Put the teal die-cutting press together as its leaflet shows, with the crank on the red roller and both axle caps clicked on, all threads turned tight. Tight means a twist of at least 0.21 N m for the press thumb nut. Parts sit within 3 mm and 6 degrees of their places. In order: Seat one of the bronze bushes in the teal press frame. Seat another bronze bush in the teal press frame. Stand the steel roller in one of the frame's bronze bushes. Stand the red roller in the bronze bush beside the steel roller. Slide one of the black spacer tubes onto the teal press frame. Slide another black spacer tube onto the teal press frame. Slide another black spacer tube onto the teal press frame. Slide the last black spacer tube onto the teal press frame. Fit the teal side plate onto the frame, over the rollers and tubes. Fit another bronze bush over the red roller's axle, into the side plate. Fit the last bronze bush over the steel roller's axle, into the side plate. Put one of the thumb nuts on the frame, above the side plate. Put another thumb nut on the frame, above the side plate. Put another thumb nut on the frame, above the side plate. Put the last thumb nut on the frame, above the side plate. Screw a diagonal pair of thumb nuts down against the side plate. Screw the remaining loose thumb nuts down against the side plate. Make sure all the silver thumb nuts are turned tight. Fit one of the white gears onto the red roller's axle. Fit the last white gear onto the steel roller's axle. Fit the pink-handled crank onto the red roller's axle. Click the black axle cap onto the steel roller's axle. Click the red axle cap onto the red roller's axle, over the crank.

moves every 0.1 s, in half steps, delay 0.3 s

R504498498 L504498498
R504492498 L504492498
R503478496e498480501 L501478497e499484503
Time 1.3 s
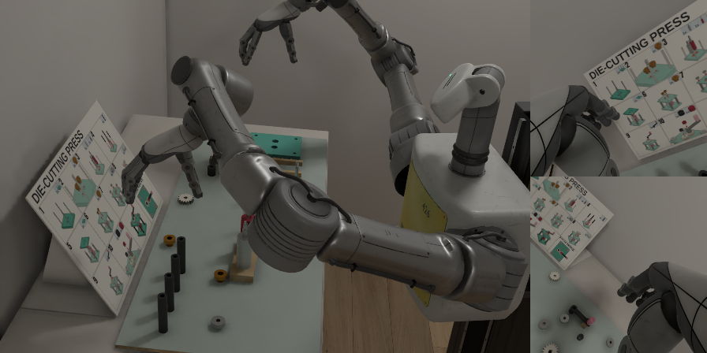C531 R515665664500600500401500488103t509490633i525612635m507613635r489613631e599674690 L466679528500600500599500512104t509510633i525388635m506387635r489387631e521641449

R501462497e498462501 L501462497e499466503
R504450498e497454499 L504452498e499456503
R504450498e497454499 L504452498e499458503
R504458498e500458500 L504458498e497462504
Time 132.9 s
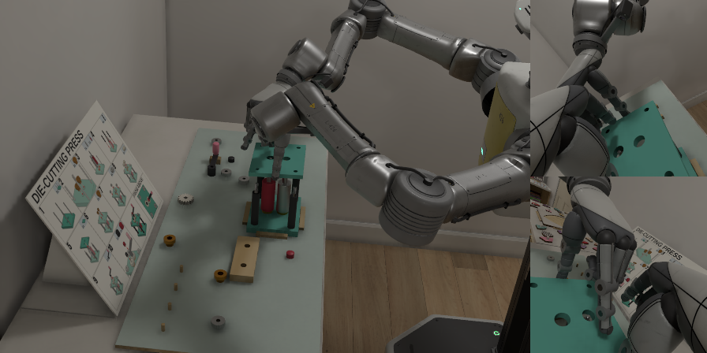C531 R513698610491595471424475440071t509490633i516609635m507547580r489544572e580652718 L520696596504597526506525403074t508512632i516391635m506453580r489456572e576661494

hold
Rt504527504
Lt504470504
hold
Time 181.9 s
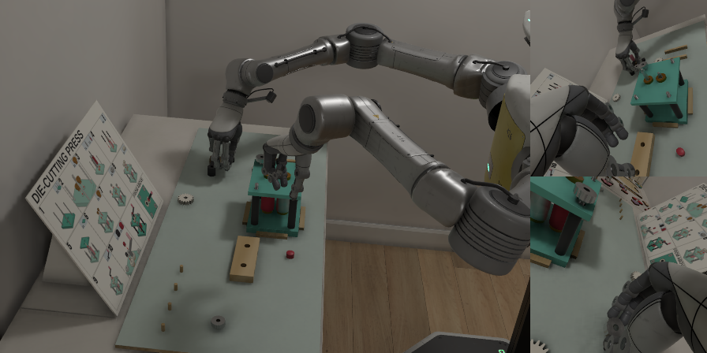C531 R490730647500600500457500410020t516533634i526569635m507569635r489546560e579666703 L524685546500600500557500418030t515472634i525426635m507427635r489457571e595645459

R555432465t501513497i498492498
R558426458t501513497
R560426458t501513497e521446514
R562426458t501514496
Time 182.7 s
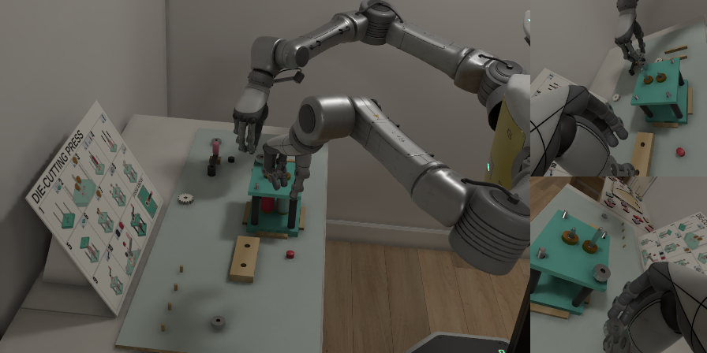C531 R509707633499600501457500410020t516533634i525569636m507569635r489546560e588648711 L524685546500600500557500418030t515472634i525426635m507427635r489457571e595645459

R585496440t501513496e508476499
R571504449t501513496m499494497e504486498
R549514465t501513496e495500494
R529514483t501513497e496506498
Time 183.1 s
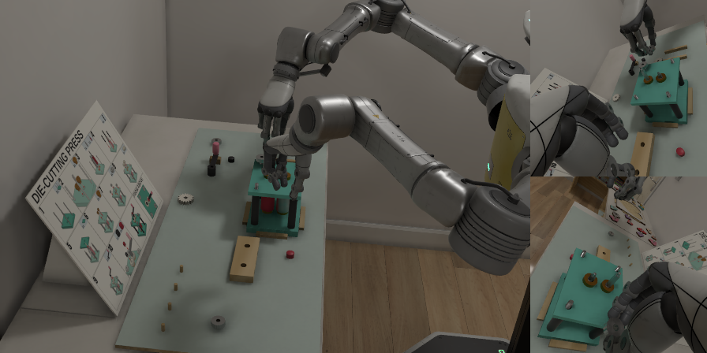C531 R525700621498600500457499410020t516533634i525569636m507569635r489546560e591641712 L524685546500600500557500418030t515472634i525426635m507427635r489457571e595645459

Rt501514496m500494498e496504498
R504500500t501514496
Rt501514496i499493498
Rt501514496
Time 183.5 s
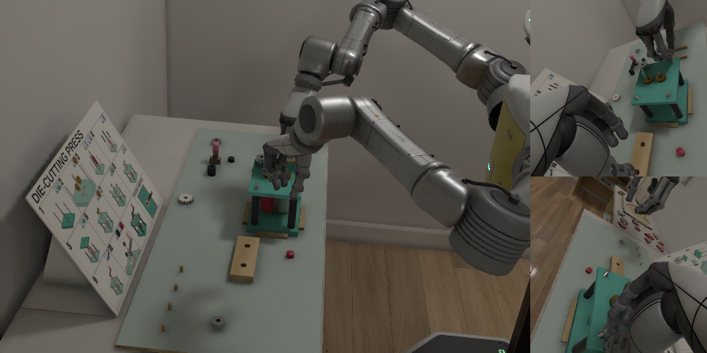C531 R534703615499600500457500410020t516532634i525568636m506569634r489546560e591641712 L523685546500600500557500418030t515472634i525426635m507427635r489457571e595645459

R502502502t501514496
R500508502500500498500t501514496
R500512502t501514496
R502514500t501514496
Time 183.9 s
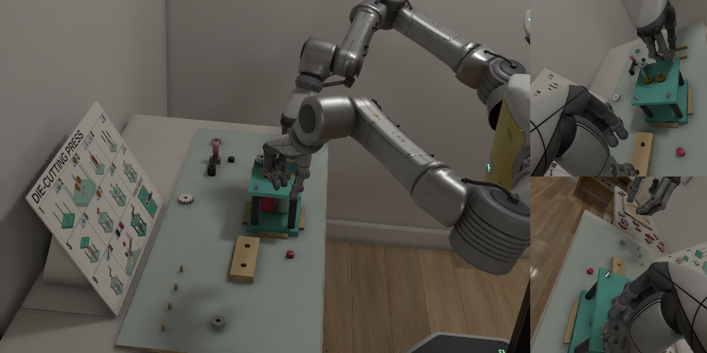C531 R534703615499600500457499410020t516532634i525568636m506569635r489546560e591641712 L524685546500600500557500418030t515472634i525426635m507427635r489457571e595645459

R502512500t501513496
R502506502t500513496
Rt500513496
Rt500513496
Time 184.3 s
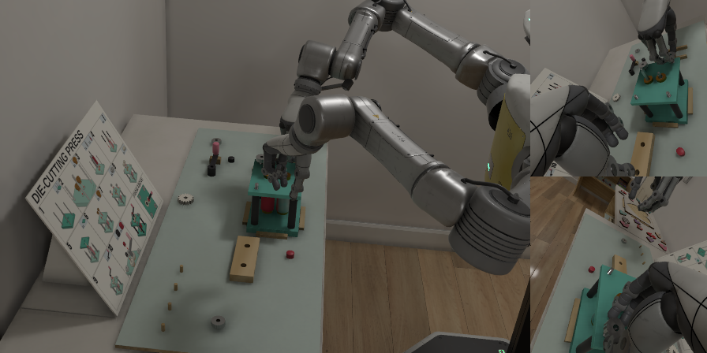C531 R533706615500600500457500410020t516532634i525568636m506569635r489546560e590643712 L524685546500600500557500418030t515472634i525426635m507427635r489457571e595645459

Rt500514496
R502500502t501522493i499488496m500491497r500500501 L495506492
R502506502t503531488i498484494m500486494 L484522477
R502506500t501516495i499492497m500493497 L472540460t499504500i500497500m500496500
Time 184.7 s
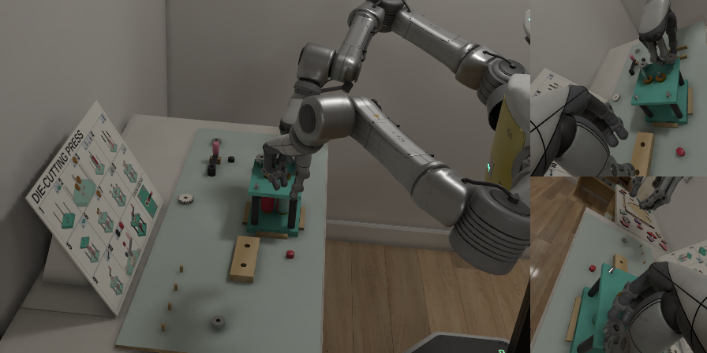C531 R533707615500600500457500410020t516532634i525568636m506569635r489546560e590643712 L524685546500600500557500418030t515472634i525426635m507427635r489457571e595645459

Rt500499500i499500500m499500500r500500499 L463552447t499505500i500495500m500495500
Rt500499500i499501500m499501500 L456560440
Rt500499500i499502500m500501500 L456562438e498524496
R502498502t500499500m500501500 L456562440
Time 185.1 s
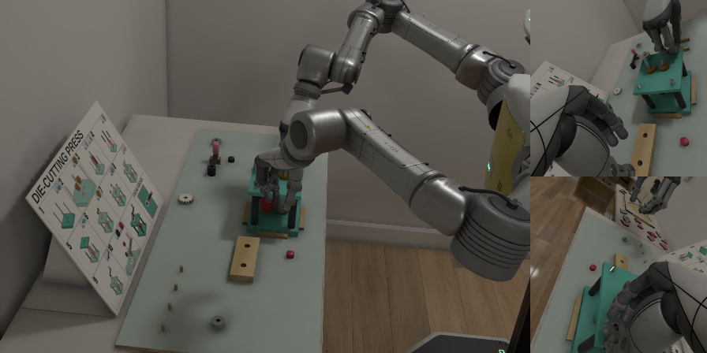C531 R533707615500600500457500410020t516532634i526568635m507569635r489546561e590644712 L518693538500600501557500418035t514475634i525424635m507423635r489457571e595649457

R502496502i500502500m500502500 L456562440
R503482506t500497500i500504500m500504500 L456562438
R502460516500502500500i500503500m500503500 L456562436
R504446538500510500500t500498500m500501500r500500501 L456562438
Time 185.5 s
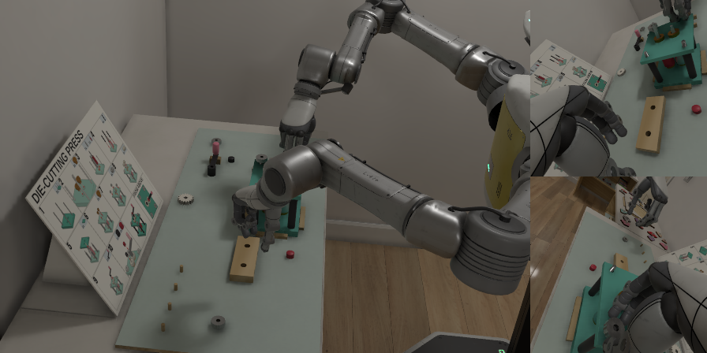C531 R533707615500600500457500410024t515530634i525571635m506571635r489546560e590644712 L508707525501600501557500418039t514477634i525421635m507422635r489457571e595654456

R505444568500518500500i500501500r500498505e548472536 L456560440
R503452592500522500500r500499507e561476546 L461552448
R502458600500522500500m500501500r500499506e563484546 L470540461
R502460600500524500500r500499506e562488542 L482524476
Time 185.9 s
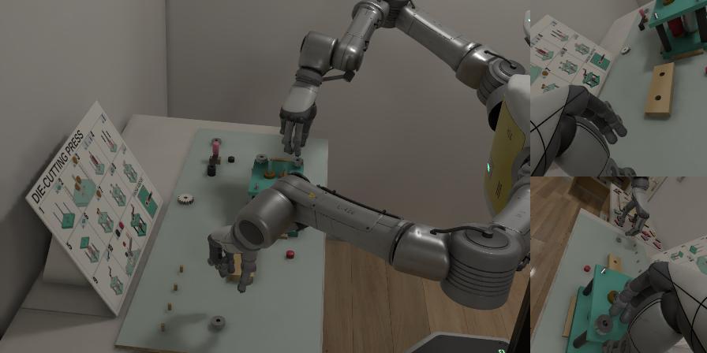C531 R533698623500600500451500413029t515528634i525574635m506573635r489546562e597639717 L497720511501600501557500418039t514477634i525421635m507422635r489457571e591662458

R504460600500524498500e562490538 L493508489498500502500
R503464592500522500500r500499503e553492531
R501470578502518500500e542494522
R501482552502512500500r500500501
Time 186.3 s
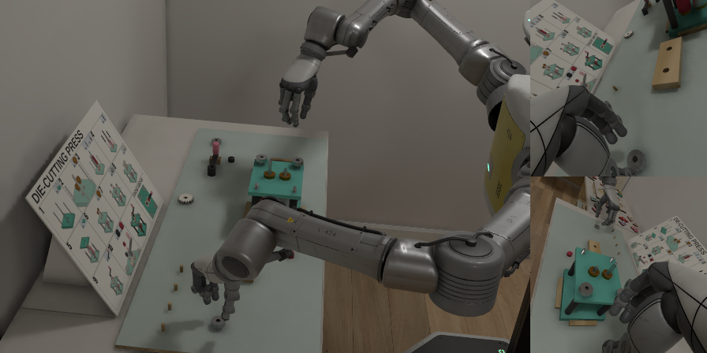C531 R533689644500600499437499423030t515528634i525574635m506574635r489544570e612636727 L493727505500600501557500418039t514477634i525421635m507422635r489457571e589666459

R502492522
hold
hold
hold
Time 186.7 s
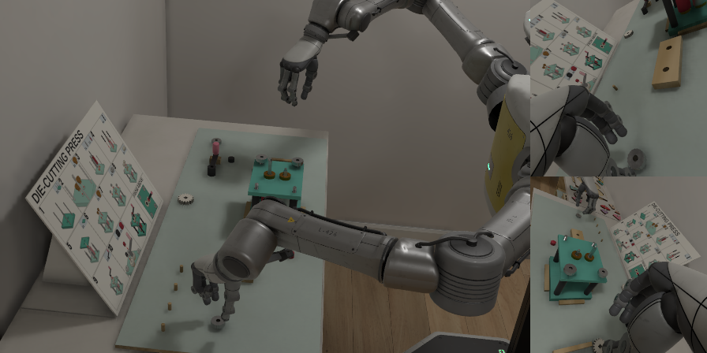C531 R533685655499600499430499429030t515528634i525574635m506574635r489543571e619635730 L493727505500600500557500418039t514477634i525421635m507422635r489457571e589666459

hold
hold
L502496502
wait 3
L500524504
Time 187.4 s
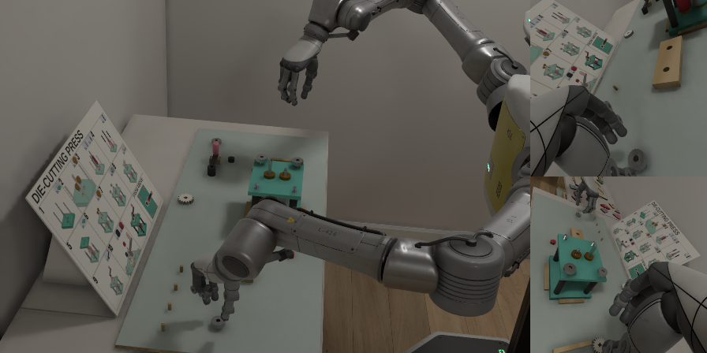C531 R534685655500600500430500429030t515528634i525574635m506574635r489544571e619635730 L493727505500600500557500418039t514477634i525421635m507422635r489457571e589666459

L501548506
L500548504e487518509
L500532500t500497500i500501500m500502500
L504516502t501494500i500504500m500506500
L504506502t502491500i500508500m500509500
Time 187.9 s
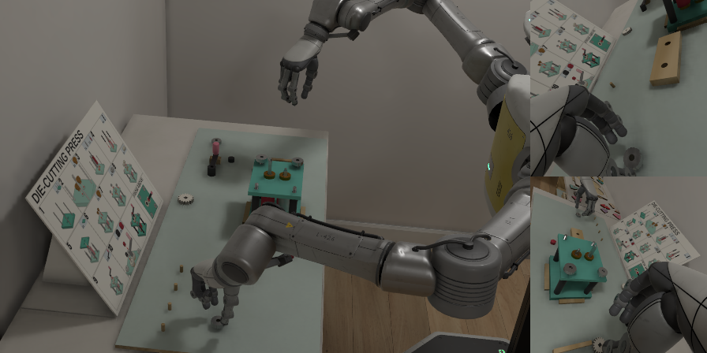C531 R534685655500600500430500429030t515528634i525574635m506574635r489544571e619635730 L492733506500600500557500418039t514477634i525421635m507422635r489457571e587669460

Lt502490500i500510500m500510500
Lt501496500i500510500m500506500
Lt500501500i500504500m500502500
Lt500495498i500500499m500503498
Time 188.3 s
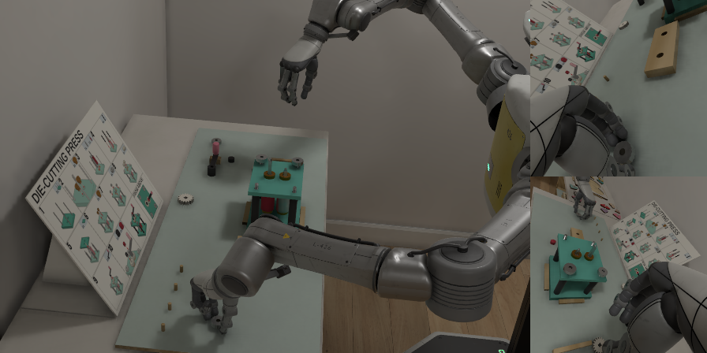C531 R534685655500600500430500429030t515528634i525574635m506574635r489544571e619635730 L492737505500600500557500418026t515470634i526427635m507429636r489457571e587669460

L502496500t501488497i499502499m499504498r500500497
L502490500t502483495i499504498m499506497
L502480502t501486496i499506498r500500497
L502474502t501487496i499507498m500507497r500500497
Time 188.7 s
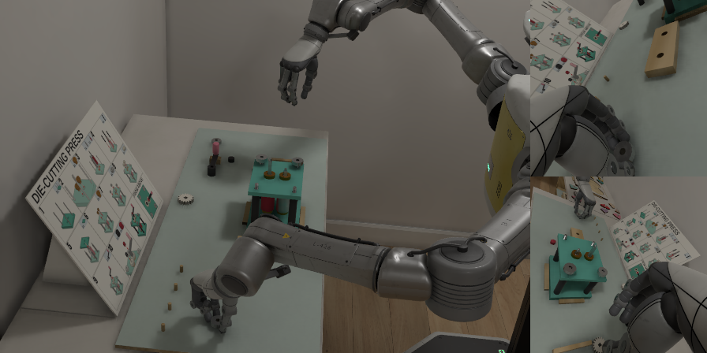C531 R533685655500600500430500429030t515528634i525574635m506574635r489544571e619635730 L492737506500600500557500418022t515470634i526431635m507432635r489457571e587669460

L502470500t501488497r500500497
L502472500t501488497r500500497
L502482500t501487497r500499497
Lt501487497m500507498r500499497
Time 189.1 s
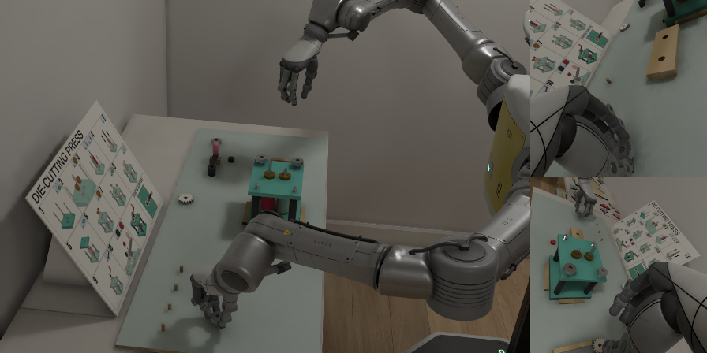C531 R534685655500600500430500429030t515528634i525574635m506574635r489544571e619635730 L492733506500600500557500418020t516467634i526430635m507432635r489457567e588668460

Lt501487497r500499497
L502498502t501487496
L505496506t501487496r500499498
L509486529t500487496
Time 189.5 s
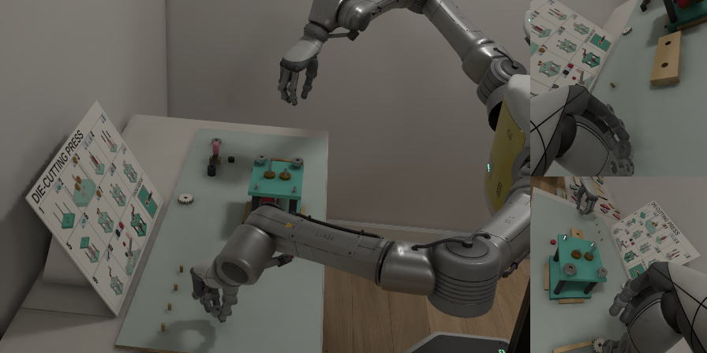C531 R534685655500600500430500429030t515528634i525574635m506574635r489544571e619635730 L492730505500600500557500418020t516468634i526430635m507432635r489456563e588667460

L513474555t500487496r500498499
R502498502 L518466579t500487496
L521462590t500487496e483478516
L523460596t500487496
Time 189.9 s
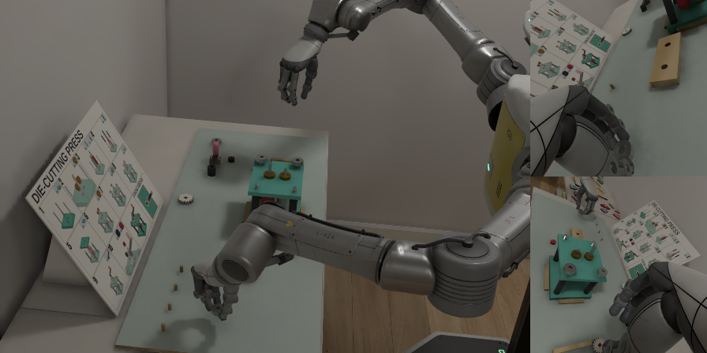C531 R533685655500600500430500429030t515528634i525574635m506574635r489544571e619635730 L493729509500600500557500418020t516468634i526430635m507432635r489455561e588666460

L523460596t500487496
L523462594t500487496
L521460594t500487496
L521460596t500487497
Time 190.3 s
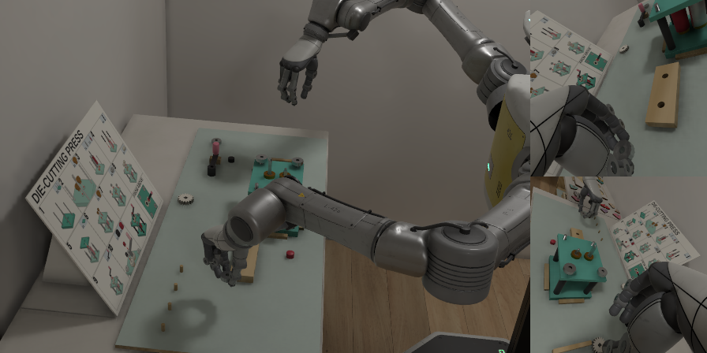C531 R533685655500600500430500429030t515528634i525574635m506574635r489544571e619635730 L497721529500600500557500418020t516468634i526430635m507432635r489453560e585661463

L521460596t500487497e467482537
L521460594t500487497
L523460594t500487496
L523460594t500487496
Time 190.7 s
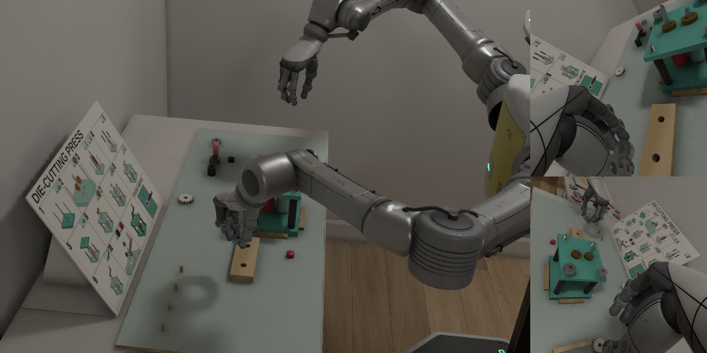C531 R533685655500600500430500429030t515528634i525574635m506574635r489544571e619635730 L501713549500600500557500418020t516468634i526431635m507432635r489453560e579658469

L523462594t500487496
L523468596500502498500t500487496e460486560
L521476592t500487496e462486562
L517492569t500487496
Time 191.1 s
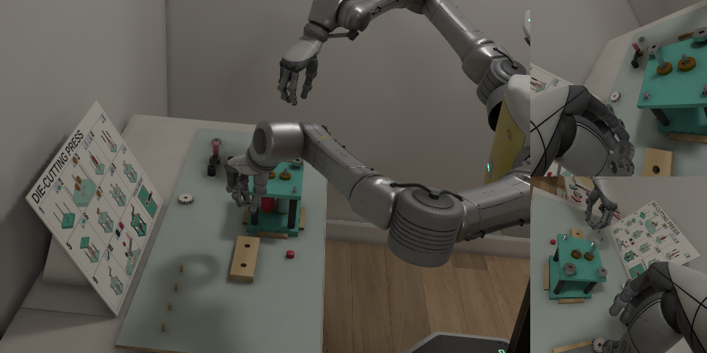C531 R533685655500600500430500429030t515528634i525574635m506574635r489544571e619635730 L506705569500600500557500418020t516468634i526431635m507432635r489453560e572655479

L510508539t500487496
L506508516t500487497
Lt500487497
Lt500487497
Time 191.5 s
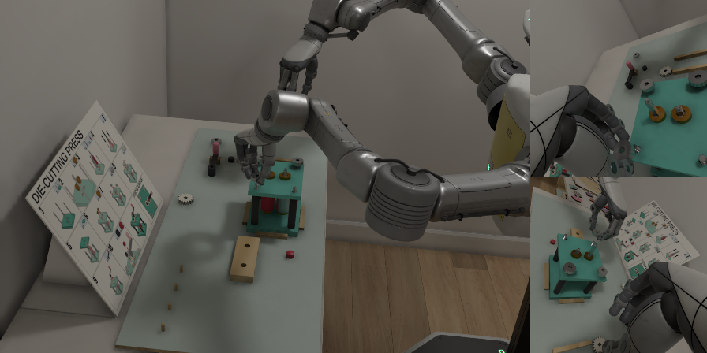C531 R533685656500600500430500429030t515528634i525574635m506574635r489544571e619635730 L509702586501600499556499417020t516468634i526431635m507432635r489453560e566653488

Lt500487496
Lt500487496
Lt499487496
L502500496t499487496
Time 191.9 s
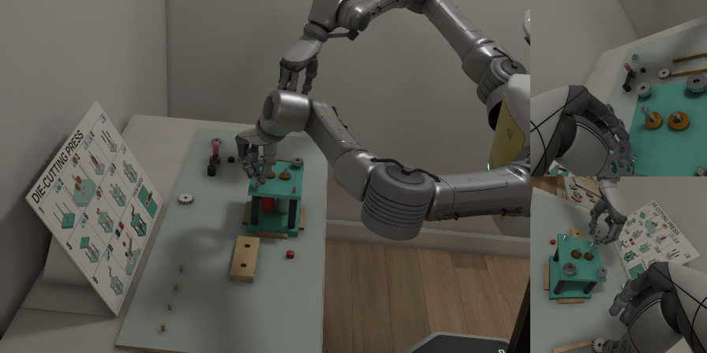C531 R533685655500600500430500429030t515528634i525574635m506574635r489544571e619635730 L510703587501600500556499417020t516468634i526431635m507432635r489453560e566654489

Lt499487496
Lt499487496
Lt499487496
Lt499487496
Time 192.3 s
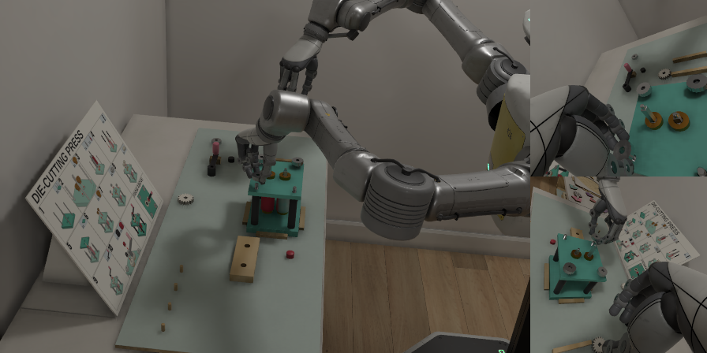C531 R533685656500600500430500429030t515528634i525574635m506574635r489544571e619635730 L509703587501600500556499417020t516468634i526431635m507432635r489453560e566654488

Lt499487497
L500500498500498502500t499487497
L500504500503498506500t499487497
L500506500503500506500t499487496
L502508500t499487496
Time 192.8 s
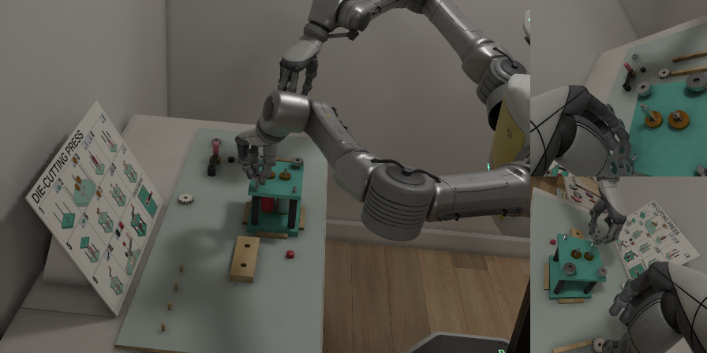C531 R533685656500600500430500429030t515528634i525574635m506574635r489544571e619635730 L509703587501600500557499418020t516468634i526431635m507432635r489453560e566654488

L502508500t499487496
L502510500t499487496
L502508500t499487496
Lt499487496
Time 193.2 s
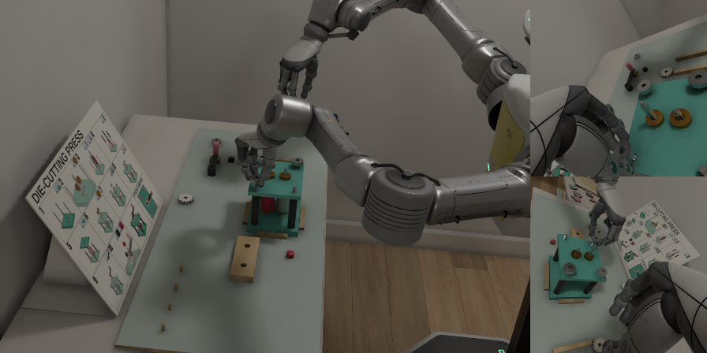C531 R533685655500600500430500429030t515528634i525574635m506574635r489544571e619635730 L509705587498600501557502418020t516468634i526431635m507432635r489453560e566656488

L504498498500500502500t499487496
L504498498t499487496
Lt499487497
Lt499487497
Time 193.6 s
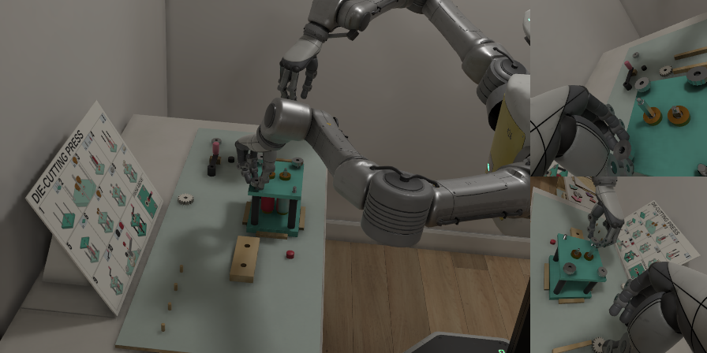C531 R533685656500600500430500429030t515528634i525574635m506574635r489544571e619635730 L509706587498600501556502417020t516468634i526431635m507432635r489453560e566656487

R492506505 L500500500t500479493i498511497m499511495r500500501
R475518516 L502504500t501470488i498515495m499515493
R459534528t499496500i500504500m500504500 L502506500t500484495i499507498m500508497
R443546538t499495500 Lt500501500i500499500m501500500r500500499
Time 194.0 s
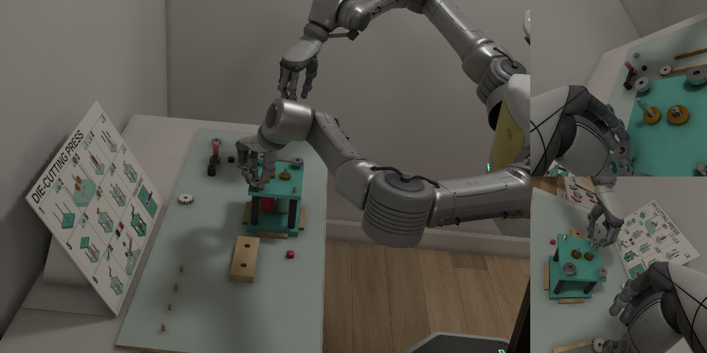C531 R533686656499600500430500429030t515528634i525574635m506574635r489544571e619635730 L509707587497600501556502418020t516468634i526431635m507433635r489453560e566657487

R436552542 Lm500499500
R432552545 Lt500501500i500499500m500499500
R432552545e456530482 L502498498t500501500i500499500m500499500
R434552545500502502500 L502496498t500501500i500498500m500498500
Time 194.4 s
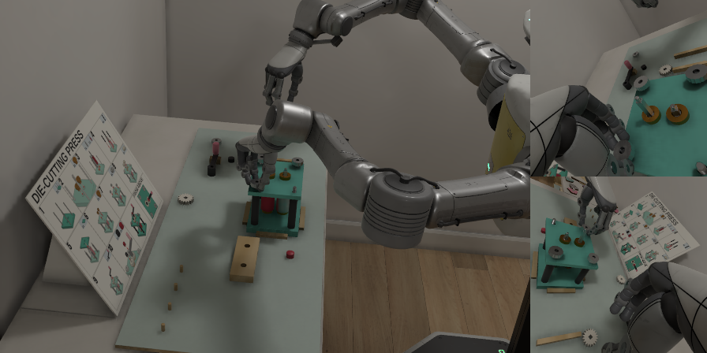C531 R521695663500600500430500429038t514523634i525578635m506578635r489544571e613640729 L509707587497600501556502418023t515469634i526430635m507432635r489453560e566657487

R434552545 L503484494t499503500i500496500m500495500
R434552545 L507464489m500497500
R434552545 L511450473m500498500r500500501
R432552543 L521448448500500498500m500498500r500502504
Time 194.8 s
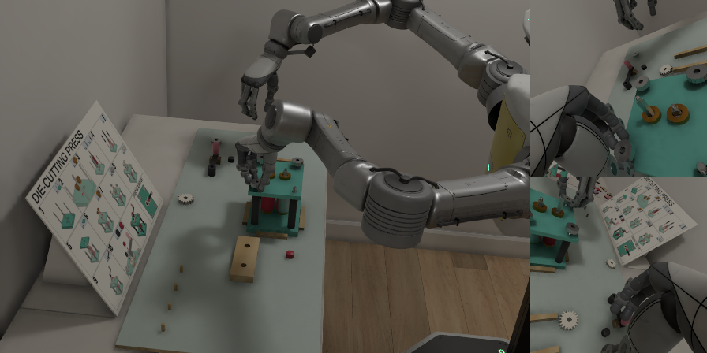C531 R506707673500600499429500429039t514523634i525578635m506578635r489544571e604647726 L509706587497600501557502418027t515471634i526427635m507429635r489453560e566656487

R432554543 L527454427i500501500r500503507e541472448
R432552543 L530460417m500499500r500503507e549472443
R440546540 L530466415500498498500r500501506
R455536530 L530468417r500500504
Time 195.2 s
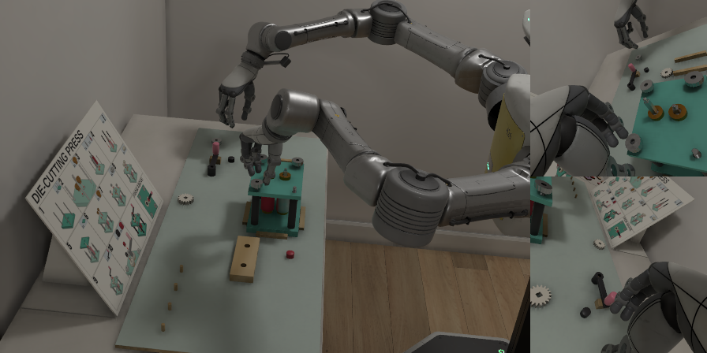C531 R492718683500600499429499429039t514523634i525578635m506578635r489544571e593658719 L512697577498600501557502418031t515473634i526426635m507426635r489455564e572651479

R474520519 L532468417r500500503
R491506507 L532468417498500496500
R500498500 L531470425
L524476437
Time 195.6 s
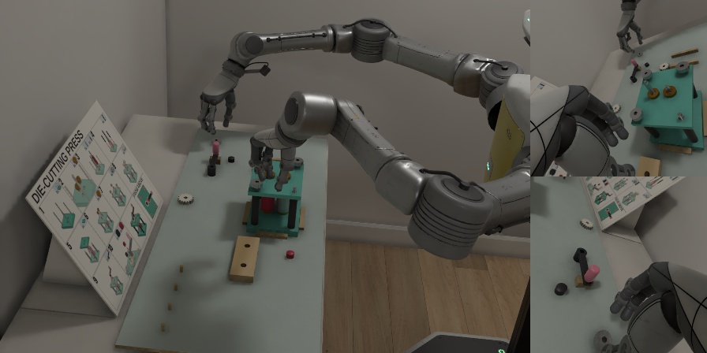C531 R481727690500600499429499429039t514523634i525578635m506578635r489544571e584666710 L518690560498600501557502418031t515473634i526426635m507426635r489457570e585646466

L516484458
L506492481
L502496496500500498500
hold
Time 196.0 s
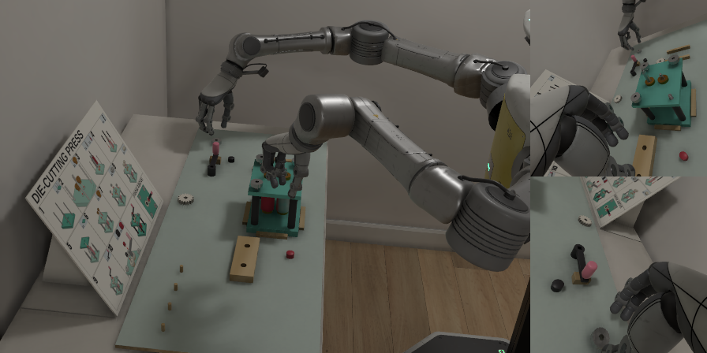C531 R481727690500600500429499429039t514523634i525578635m506578635r489544571e584666709 L523685546499600500557501418031t515473634i526426635m507426635r489457571e595644459

hold
hold
hold
R504496500
hold
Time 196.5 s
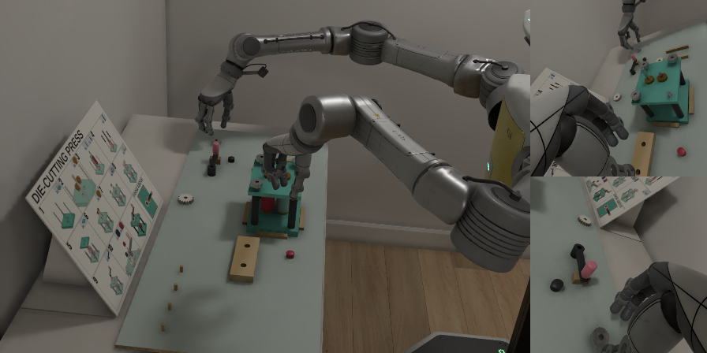C531 R481727690500600500429499429039t514523634i525578635m506578635r489544571e584666709 L524685546500600500558500418031t515473634i526426635m507426635r489457571e595644459

hold
hold
R502522500500502500500
R504546500e489520489
R504550500502502500500e489520489 L502500502
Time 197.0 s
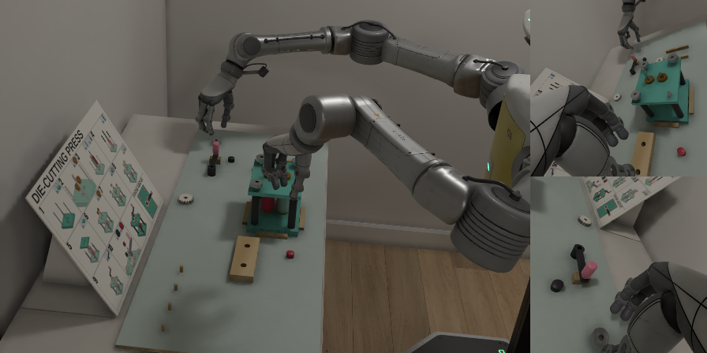C531 R481727690500600500429499429039t514523634i525578635m506578635r489544571e584666709 L523685546500600500558500418031t515473634i526426635m507426635r489457571e595644459

R504534500t500503500i500498500m500499500 Le496496504
R504518500t501506500i500495500m500496500
Rt501509500i500492500m500492500
Rt502510500i500490500m500490500
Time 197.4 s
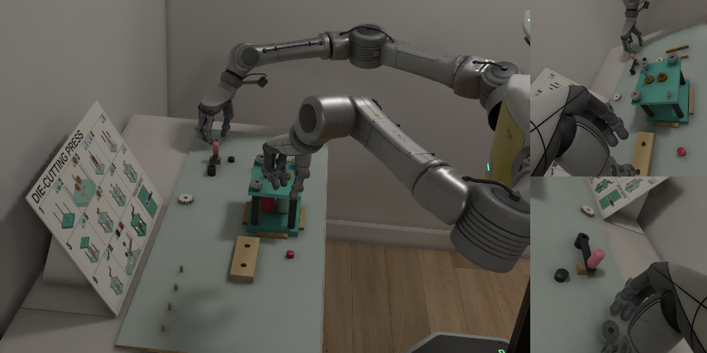C531 R481736690500600500428500430038t514523634i525578635m506578635r489544571e583669709 L523685546500600500557500418031t515473634i526426635m507426635r489457571e595644459

Rt501504500i500495500m500491500
Rt500498500i500499500m500496500
Rt500503499i500497499m500500499 L502498500
R504494500t501511497i499495498m500499498r500500497
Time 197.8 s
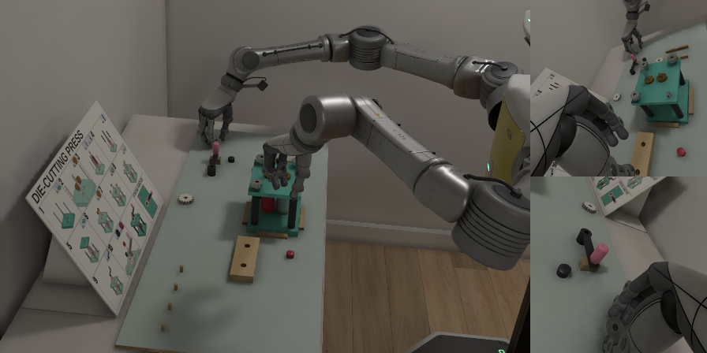C531 R481736690500600500428500430022t515531635i526570636m506569635r489544571e583670709 L524685546500600500558500418031t515473634i526426635m507426635r489457571e596643459

R504490500t501512497
R502482500t501510497m500497499r500500497
R502476500t501509498i499494499r500500497
R504472500t500508498r500500497
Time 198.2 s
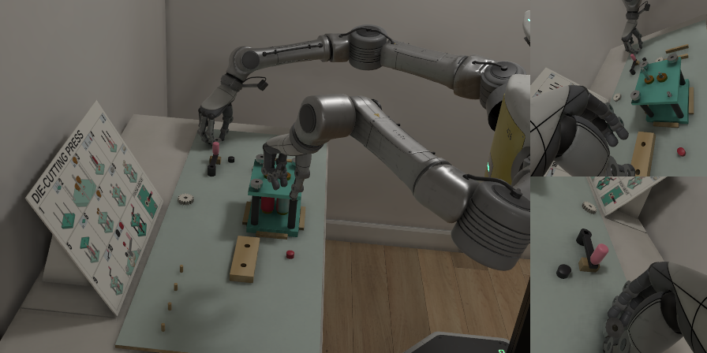C531 R481736690500600501428500430021t516532634i526570635m506569634r489544569e583669709 L523685546500600500557500418031t515473634i526426635m507426635r489457571e596643459

R504472500t500509498m500496499r500500497
R504480500t500509498i499493498r500501497
Rt501510498r500501497
Rt501510498r500501497
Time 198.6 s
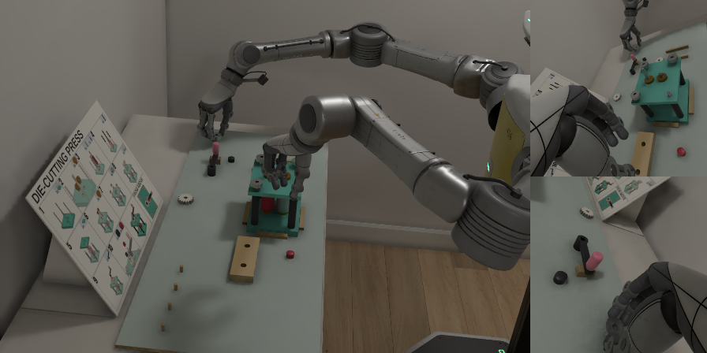C531 R481731690500600501428500430021t516532634i526570636m506569635r489544565e584667709 L523685546500600500558500418031t515473634i526426635m507426635r489457571e596643459

R502498500t501511497r500501497
R504496496t501511497
R514482477t501511497r500501499
R526464453t501511497i499493498m500496498r500501499
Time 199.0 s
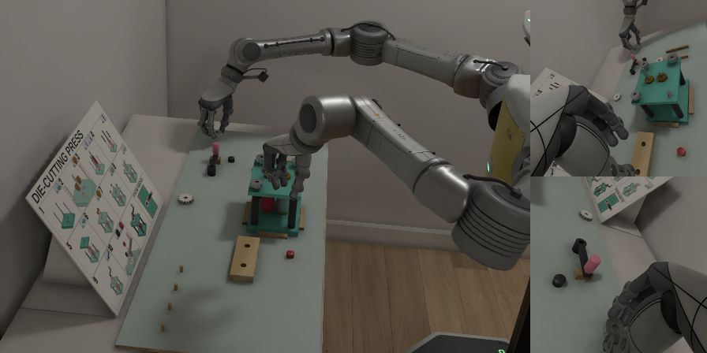C531 R481730690500600500428500430021t515532634i526569635m506569635r489545562e584667709 L523685546500600500558500418031t515473634i526426635m507426635r489457571e596643459

R536452432t501512497m500495498
R540448420t501513496i499492498
R544450413498498498500t501513497e515456507
R544454413t501513497e508456499
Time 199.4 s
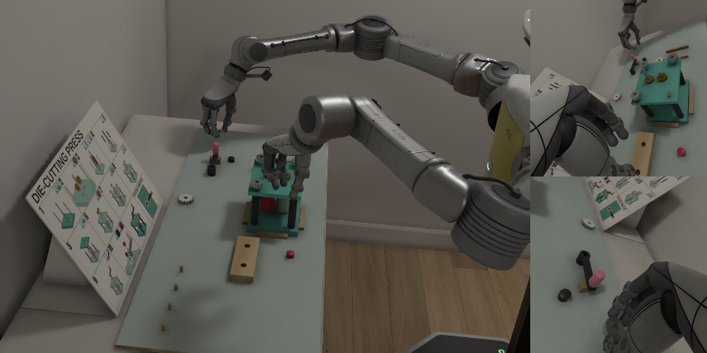C531 R485724681500600501428500430020t516532634i526569636m506569634r489546560e588661713 L524685546500600500557500418031t515473634i526426635m507426635r489457571e596643459

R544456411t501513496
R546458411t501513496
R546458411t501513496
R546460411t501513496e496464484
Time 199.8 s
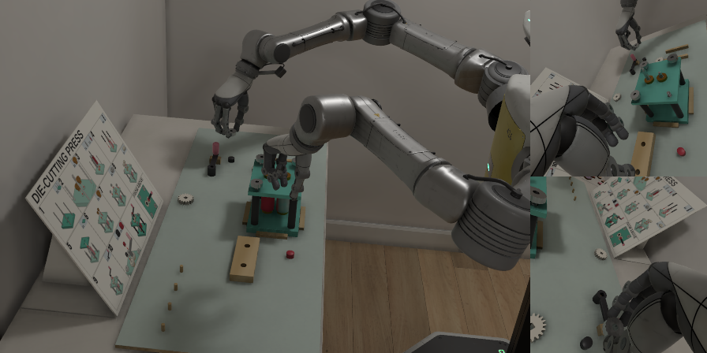C531 R494715662500600500429500430020t516532634i526569636m506569634r489546560e591651715 L523685546500600500558500418031t515473634i526426635m507426635r489457571e595643459

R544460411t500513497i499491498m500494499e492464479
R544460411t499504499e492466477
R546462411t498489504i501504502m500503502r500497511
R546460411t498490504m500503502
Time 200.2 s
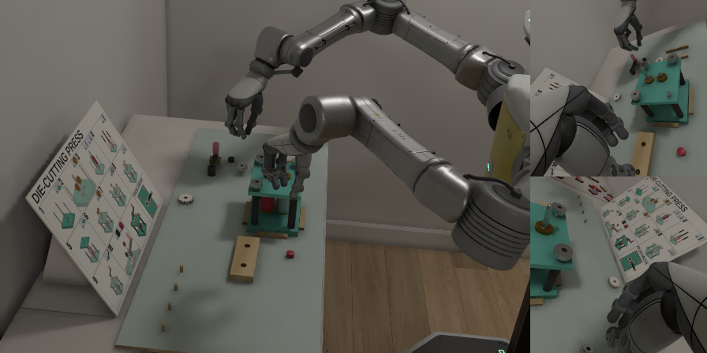C531 R503706643500600500429500430002t518545631i525561634m506564633r489546560e591643713 L523685546500600500557500418031t515473634i526426635m507426635r489457571e595643459

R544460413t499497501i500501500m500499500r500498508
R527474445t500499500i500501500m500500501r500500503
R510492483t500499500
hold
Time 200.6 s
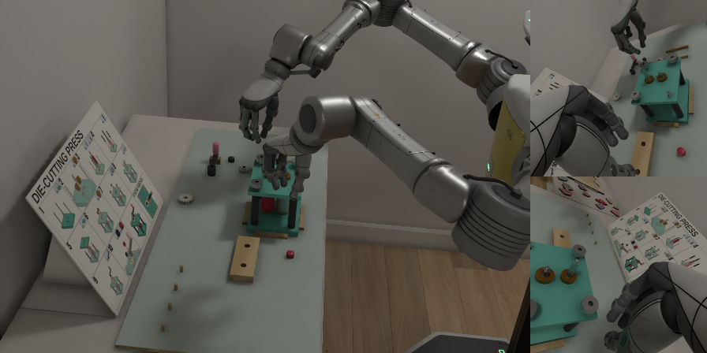C531 R512698624500600500429500430012t516537634i525564635m506565635r489543570e589636707 L523685546500600500557500418031t515473634i526426635m507426635r489457571e595643459

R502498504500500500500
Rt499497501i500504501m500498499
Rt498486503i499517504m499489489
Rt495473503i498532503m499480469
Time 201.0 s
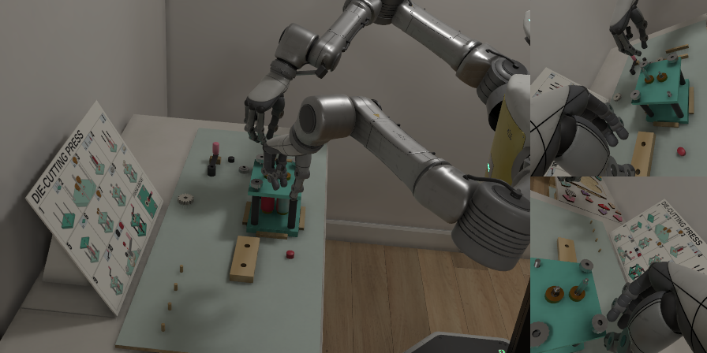C531 R513697622500600500429500430013t516536634i526565635m506565636r489543571e589636706 L523685546500600500557500418031t515473634i526426635m507426635r489457571e595643459

Rt495466500i495537499m500486456
Rt495469496i492529495m501495461
Rt497479496m501500479
Ri496506498
